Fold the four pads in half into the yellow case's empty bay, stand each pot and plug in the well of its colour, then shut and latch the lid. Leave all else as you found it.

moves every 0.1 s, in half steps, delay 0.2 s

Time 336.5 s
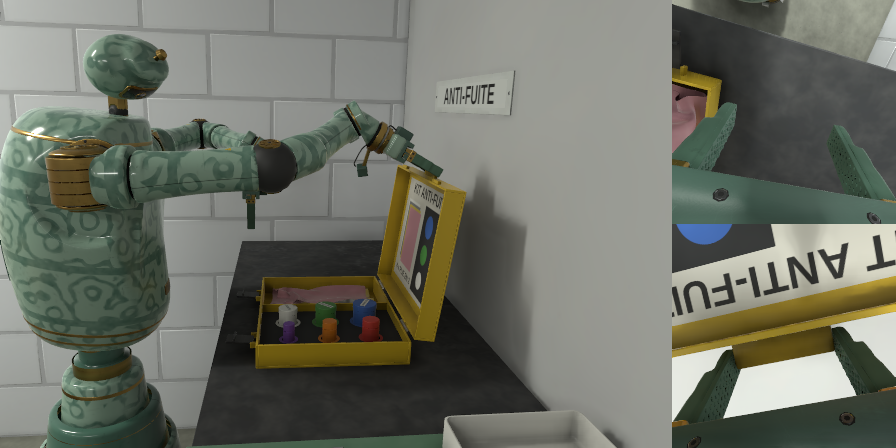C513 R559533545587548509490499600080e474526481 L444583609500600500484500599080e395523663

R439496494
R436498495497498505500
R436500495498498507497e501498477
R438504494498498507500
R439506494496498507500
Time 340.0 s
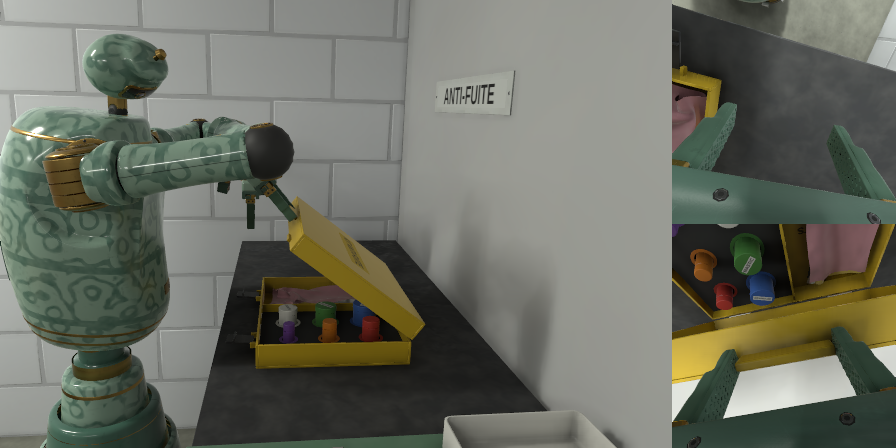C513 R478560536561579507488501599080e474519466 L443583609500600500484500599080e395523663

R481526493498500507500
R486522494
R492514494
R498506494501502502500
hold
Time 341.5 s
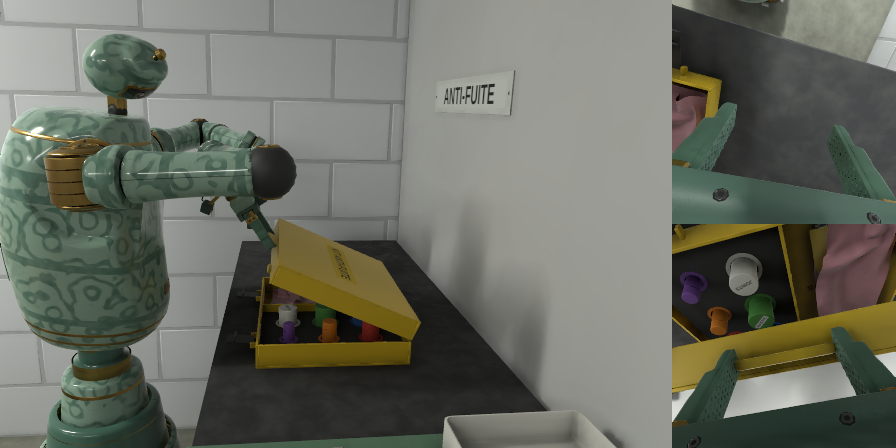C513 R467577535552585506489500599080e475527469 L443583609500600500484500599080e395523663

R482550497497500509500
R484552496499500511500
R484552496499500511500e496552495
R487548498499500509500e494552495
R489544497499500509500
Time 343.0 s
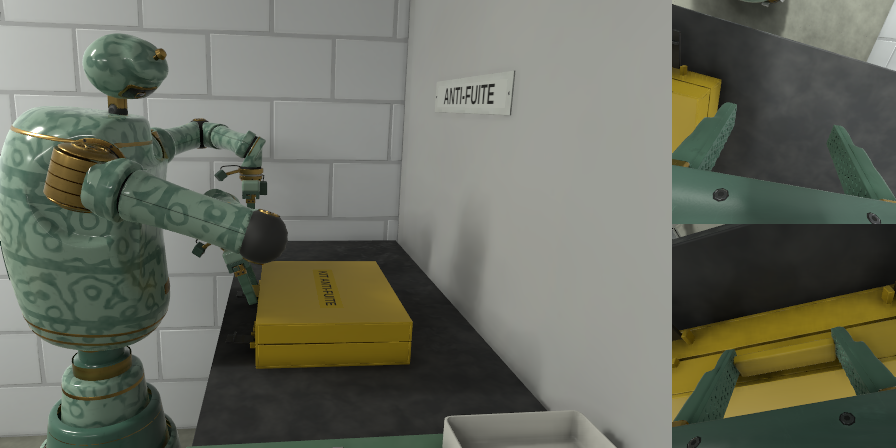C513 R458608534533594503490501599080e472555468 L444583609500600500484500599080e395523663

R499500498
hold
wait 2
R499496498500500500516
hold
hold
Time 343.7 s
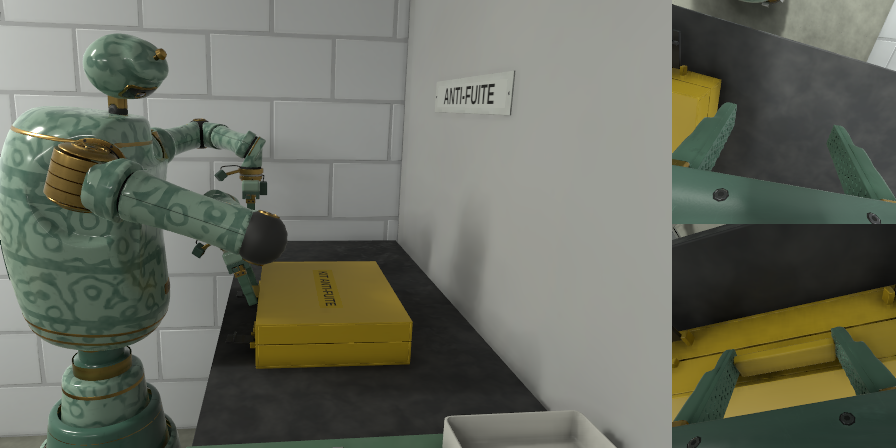C513 R458608534534594503490501599091e472555468 L444583609500600500484500599080e395523663

hold
R501500502500500500504
R498492501
R496482499 L499498498500500500495
R498478499501498504500 L507500489
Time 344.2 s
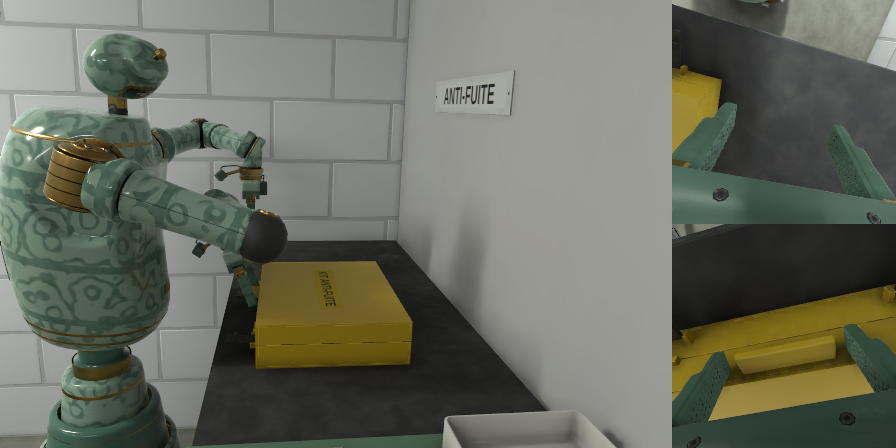C513 R458608533533594503490501599100e472555468 L444583609500600500484500599080e395523663

R498478501501498510500 L517500474500500500495
R499480498500500513500 L524500463500502500500
R499480498498500513496 L526500461500502500495
R498482499498500513500 L525502459
R498482499500500515500 L526504456500502500495
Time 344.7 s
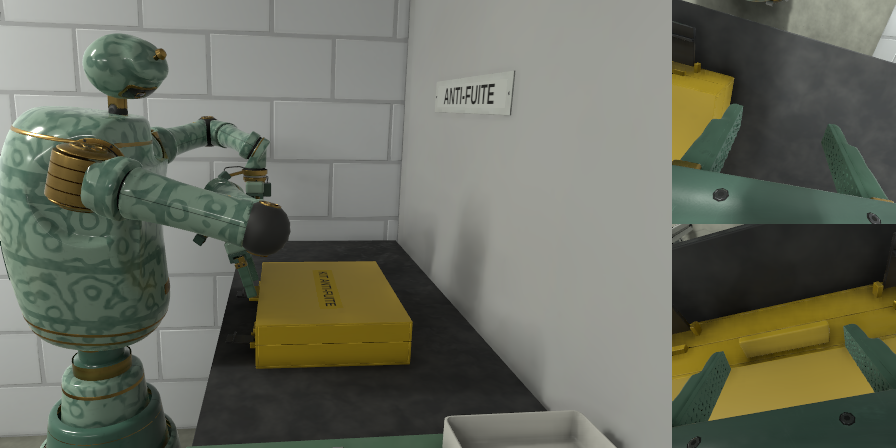C513 R457602533527596503489500599099e473551467 L448583603500600500485500599065e402521661

R498484494499500517500 L530504453
R498488494499500517495 L530502449499502498495
R497494490500500515500 L529504445499502498500
R497498484499500511495 L531506444499502498495
R497500470499500509500e494510468 L532506440
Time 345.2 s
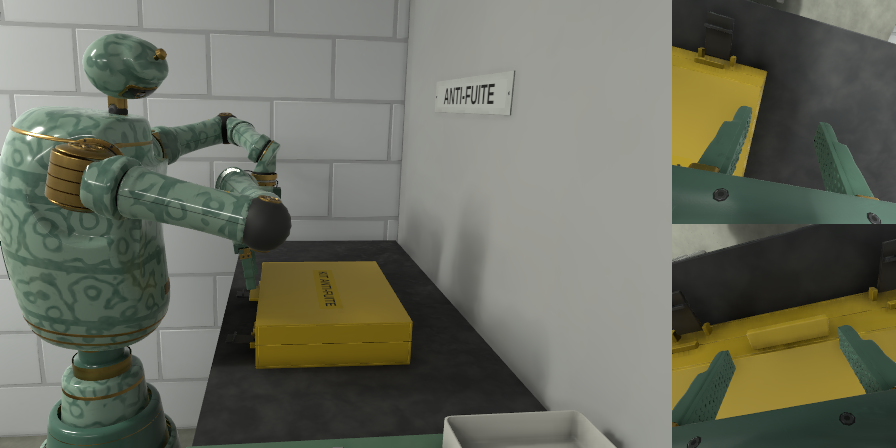C513 R457598532511599502489499599091e473549463 L457585589500600500487500599055e421517651

R494502454499500509495 L531506436500502500495
R491504442499498509500 L529506432
R488504435498500507495 L529506430499500498495
R487506437500500506500 L528508433
R487506443500500506495e477512438 L526510434498500499495
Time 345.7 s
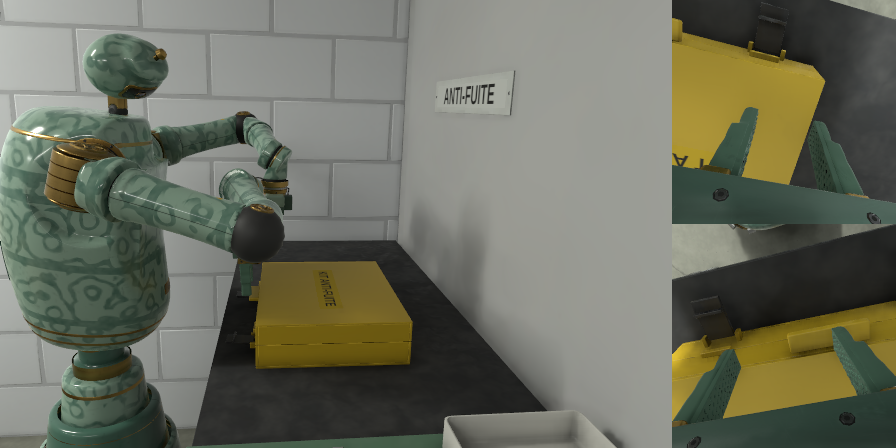C513 R456599521504600501488499599076e472550453 L465587574499600501488499599040e434516639

R487510452497500505500 L524512436
R487514458499500502495 L522512443500500500495
R487518464 L518514450
R486522469500500500496 L514514456499500498495
R487524472 L510518465
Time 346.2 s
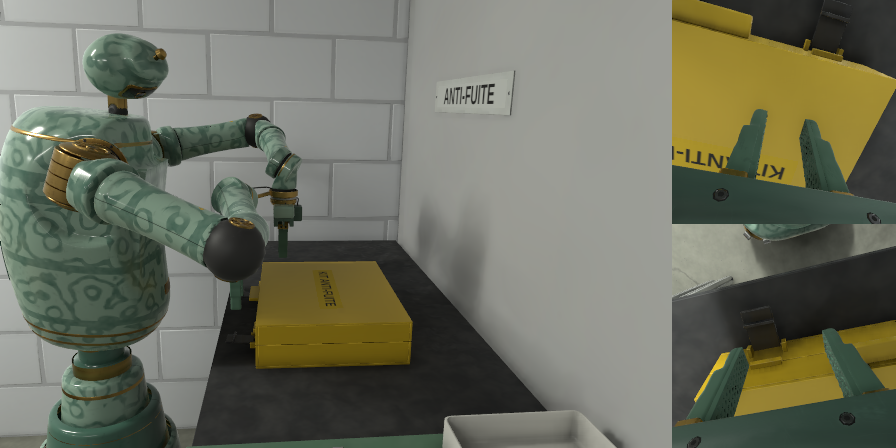C513 R452602506500600501488499599066e465553435 L472590555499600501487499599030e447518620

R488526474 L508526472499500498495
R487526477 L507534475
R487526479 L504538478500500500495
R491518486 L502528485
R496508495500500500497 L501512496498500499495
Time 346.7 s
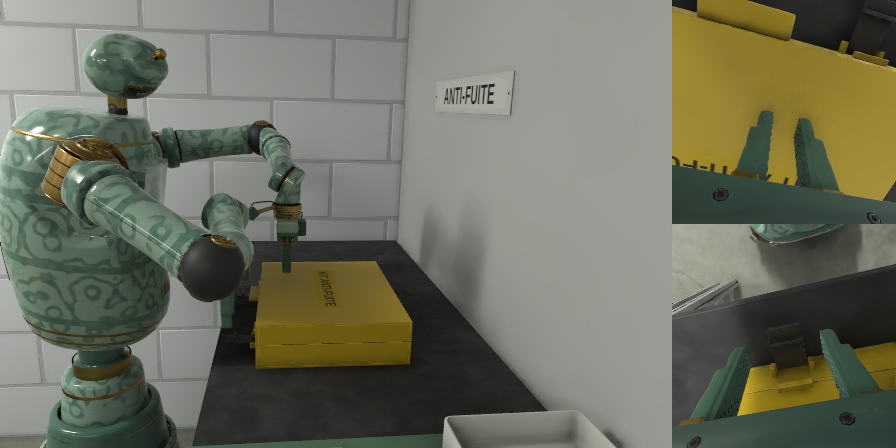C513 R449609500500600501488499599062e460557429 L475597548500600501487499599015e451522614

R498500501498500501497
R498498501 L498498501500500500497
R498500501500500500500
L500498500500500500497
hold
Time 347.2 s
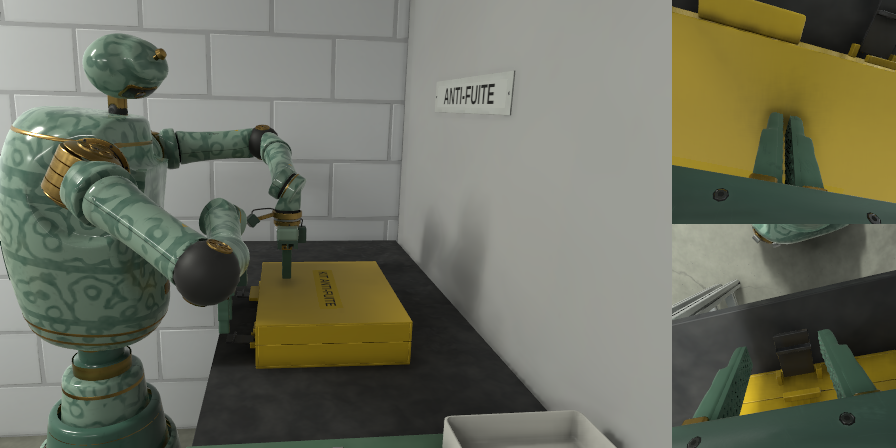C513 R449610498500600500488500599059e459559427 L475600546500600500487500599005e452525612

R500498500
hold
hold
L498506501
L498514501
L500520500
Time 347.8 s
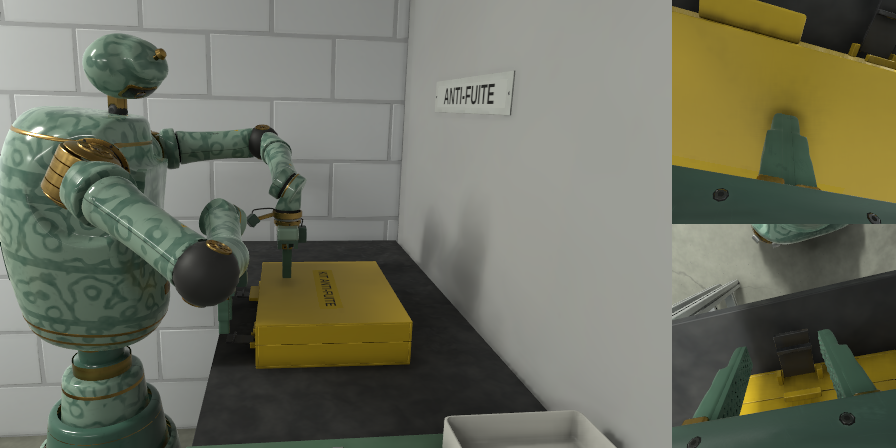C513 R449610498500600500488500599059e458559427 L475600547500600500487500599000e452525612

L499522498
L498518499
hold
L498516501
L498514501
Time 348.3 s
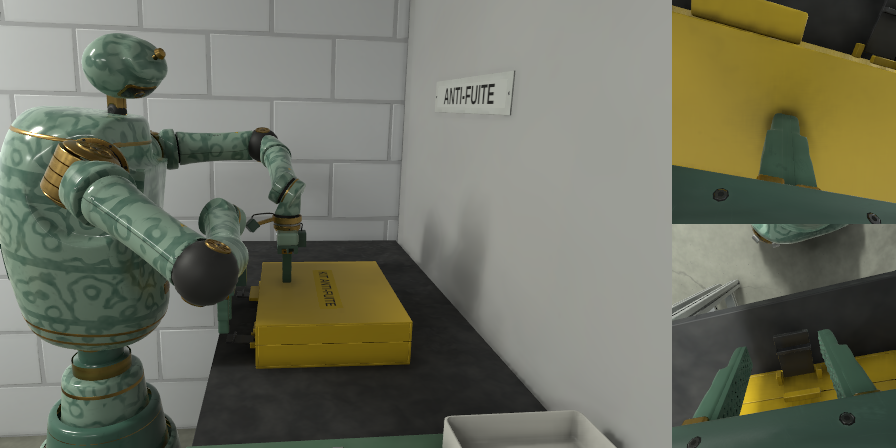C513 R448610499500600500488500599059e458558427 L475603547500600500487500599000e452527612

L498512499
hold
L498510499
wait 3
L498512499
hold
hold
R501514502
R501528504500500500497e488528502
R503534503500502500500
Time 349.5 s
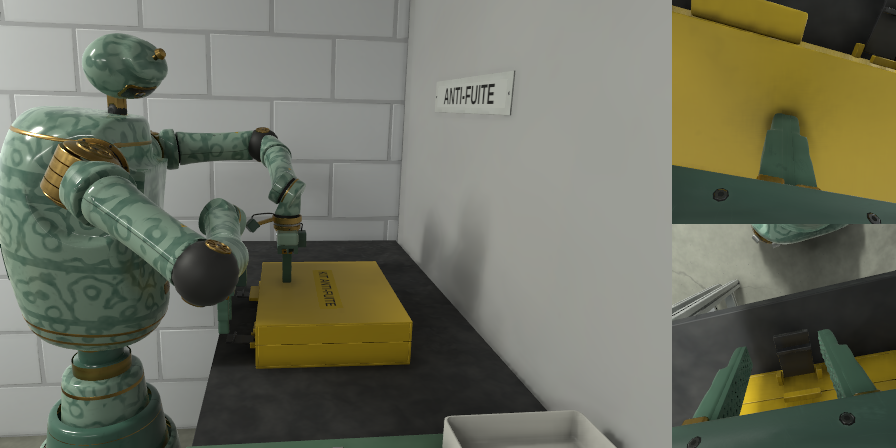C513 R448612499500600500488500599059e458559427 L475603547500600500487500599000e452527612

R503534503
R503532503 L498510499
R501530504
R501518502
R500506500500500500497
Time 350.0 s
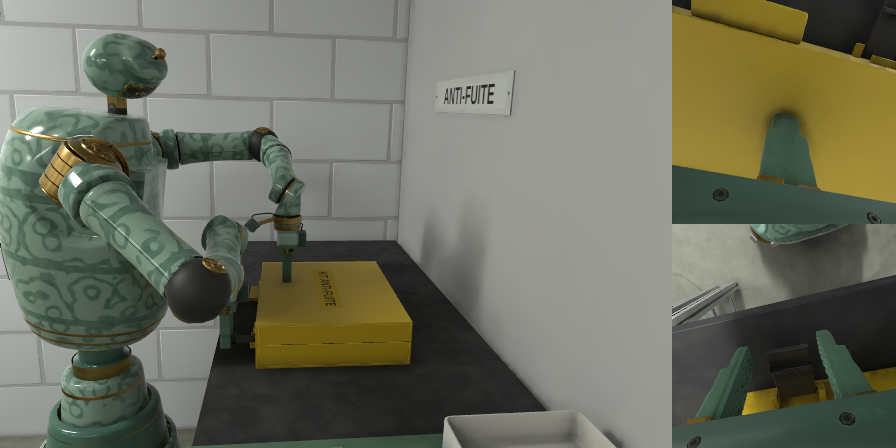C513 R449620500500600500489500599056e455565428 L475603547500600500487500599000e452527612

R500500500500500500497
L498512499
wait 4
R502500499
hold
hold
hold
R502500499500500500496
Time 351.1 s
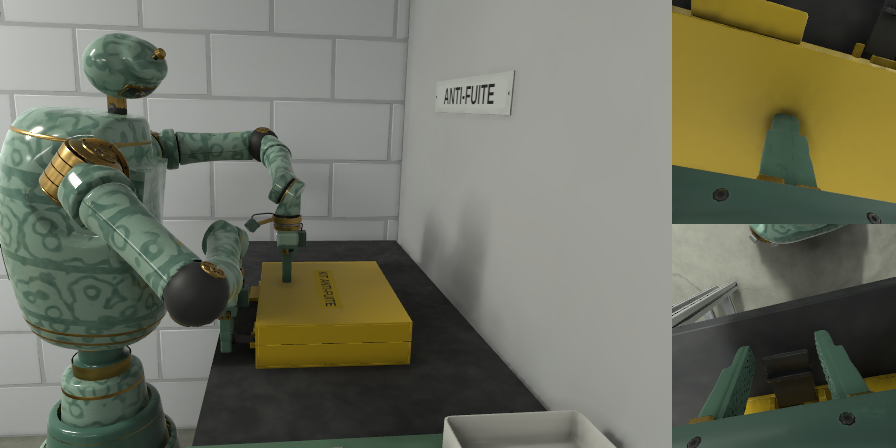C513 R449622500500600500489500599053e455567428 L475603547500600500487500599000e452527612

hold
R500500500500500500496
hold
R500500500500500500496
hold
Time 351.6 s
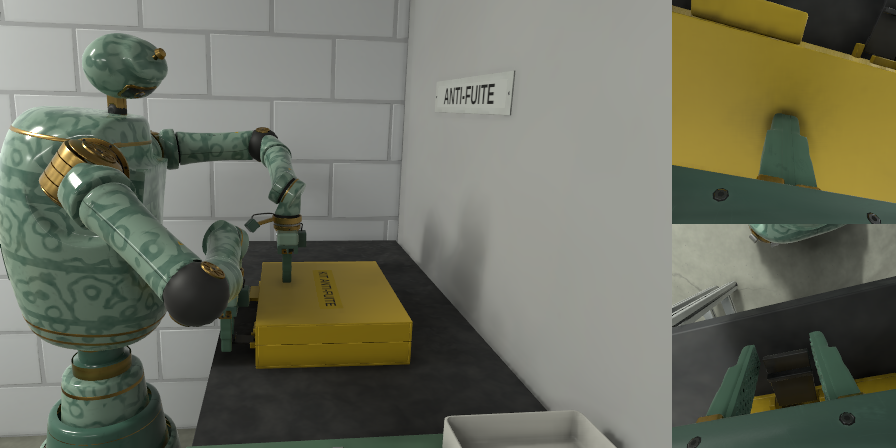C513 R449622500500600500489500599045e455567428 L475603547500600500487500599000e452527612

R500500500500500500496
hold
R502500499500500500496
hold
R501500498
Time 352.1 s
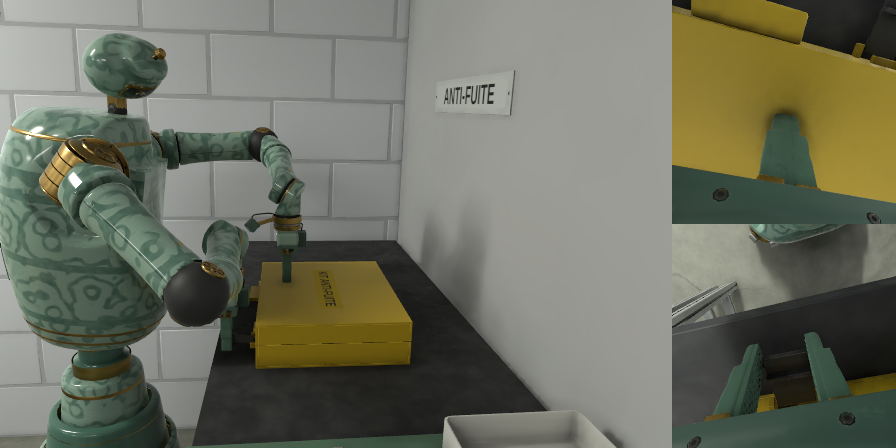C513 R449622500500600500489500599036e455567428 L475603547500600500487500599000e452527612

hold
R501500498500500500496
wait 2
R501494498
R501490496
R501484498
R503482497498498499500
R505482496
